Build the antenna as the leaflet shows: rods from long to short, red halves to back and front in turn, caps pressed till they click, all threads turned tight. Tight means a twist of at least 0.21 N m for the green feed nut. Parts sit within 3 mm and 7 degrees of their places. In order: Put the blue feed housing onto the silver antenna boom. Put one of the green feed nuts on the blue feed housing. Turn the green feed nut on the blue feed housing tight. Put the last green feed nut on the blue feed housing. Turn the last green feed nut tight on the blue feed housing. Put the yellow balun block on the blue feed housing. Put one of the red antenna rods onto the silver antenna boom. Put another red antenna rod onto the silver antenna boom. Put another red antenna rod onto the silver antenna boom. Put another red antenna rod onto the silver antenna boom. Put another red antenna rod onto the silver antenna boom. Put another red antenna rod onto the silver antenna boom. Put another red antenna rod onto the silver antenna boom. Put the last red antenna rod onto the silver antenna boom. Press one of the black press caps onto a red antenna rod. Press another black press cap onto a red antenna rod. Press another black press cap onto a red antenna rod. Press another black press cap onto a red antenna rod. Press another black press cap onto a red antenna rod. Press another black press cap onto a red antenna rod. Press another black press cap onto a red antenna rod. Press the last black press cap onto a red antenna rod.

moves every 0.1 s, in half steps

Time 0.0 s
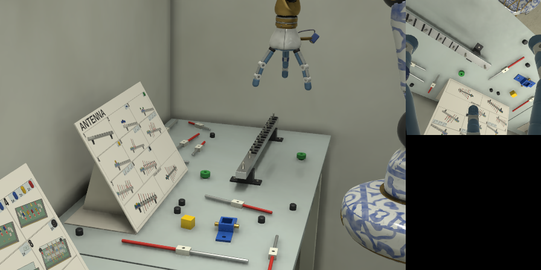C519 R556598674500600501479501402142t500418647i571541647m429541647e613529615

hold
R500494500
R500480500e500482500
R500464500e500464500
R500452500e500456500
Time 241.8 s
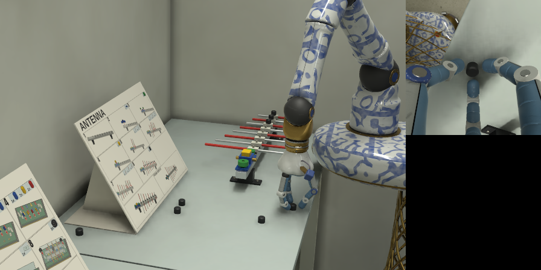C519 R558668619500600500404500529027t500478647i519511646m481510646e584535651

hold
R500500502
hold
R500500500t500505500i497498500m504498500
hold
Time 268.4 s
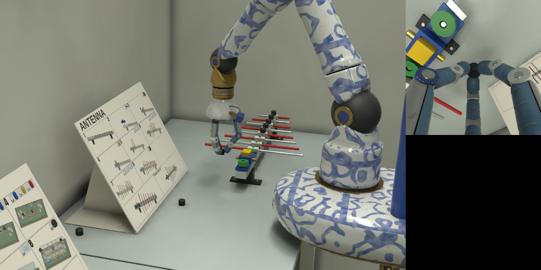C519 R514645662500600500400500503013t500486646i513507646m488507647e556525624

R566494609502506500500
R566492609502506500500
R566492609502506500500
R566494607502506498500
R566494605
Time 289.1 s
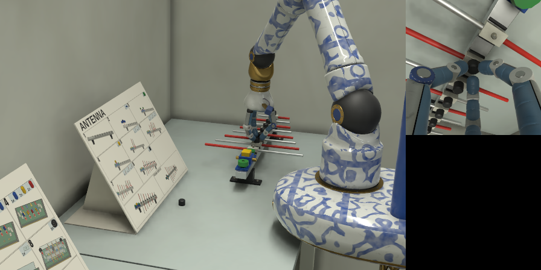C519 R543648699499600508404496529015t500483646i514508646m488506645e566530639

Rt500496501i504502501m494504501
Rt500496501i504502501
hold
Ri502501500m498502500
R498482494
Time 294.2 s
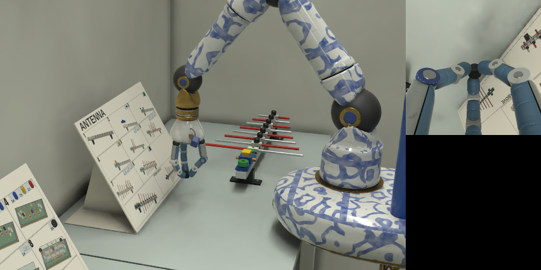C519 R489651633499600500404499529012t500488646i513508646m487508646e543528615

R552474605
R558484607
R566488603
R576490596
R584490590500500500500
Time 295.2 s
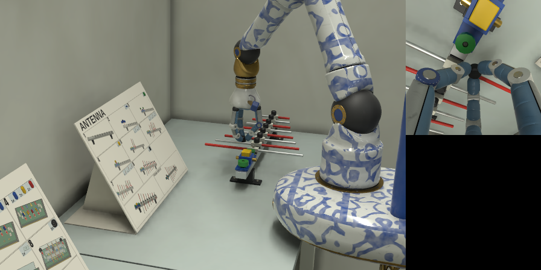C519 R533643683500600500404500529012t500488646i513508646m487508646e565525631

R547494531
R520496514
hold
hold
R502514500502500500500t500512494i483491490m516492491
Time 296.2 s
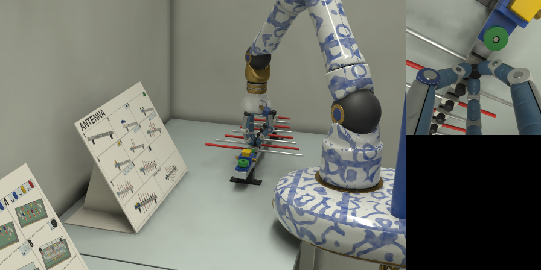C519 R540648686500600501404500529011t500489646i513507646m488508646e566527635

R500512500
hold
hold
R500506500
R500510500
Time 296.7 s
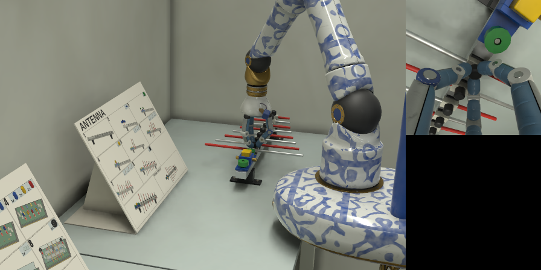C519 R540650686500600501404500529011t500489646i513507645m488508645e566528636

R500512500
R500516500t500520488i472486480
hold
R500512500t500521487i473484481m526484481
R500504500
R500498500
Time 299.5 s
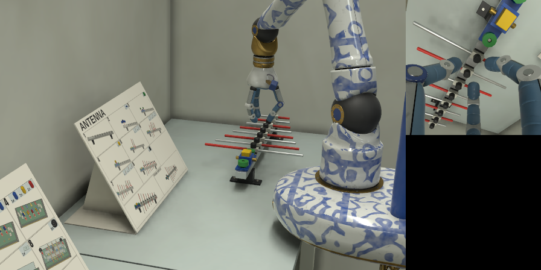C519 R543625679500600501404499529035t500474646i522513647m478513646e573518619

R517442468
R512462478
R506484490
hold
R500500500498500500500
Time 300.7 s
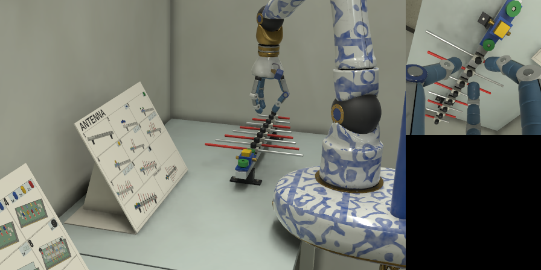C519 R545618675500600500404500529035t500474646i522513647m478513646e577515612

done
